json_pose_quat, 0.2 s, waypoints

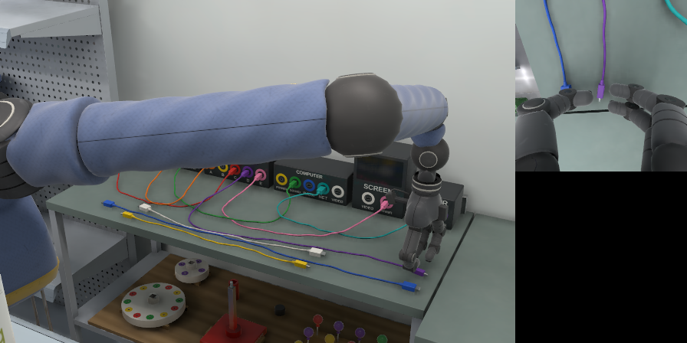R 746 -651 30, 0 0 -100, 100 8 0, 23, tips 0 -24 158, 15 22 160, -15 22 160. Base. Camera -396 -1181 824, 68 60 -42, 65 -76 -2
{"arm": {"position": [0.746, -0.651, 0.030], "rotation": [0.001, 0.678, 0.735, 0.002], "gripper": 0.023, "thumb": [0.000, -0.024, 0.158], "index": [0.015, 0.022, 0.160], "middle": [-0.015, 0.022, 0.160]}, "base": [0.000, 0.000, 0.000]}

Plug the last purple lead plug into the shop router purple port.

{"arm": {"position": [0.746, -0.643, 0.016], "rotation": [0.001, 0.680, 0.734, 0.002], "index": [0.015, 0.022, 0.161]}}
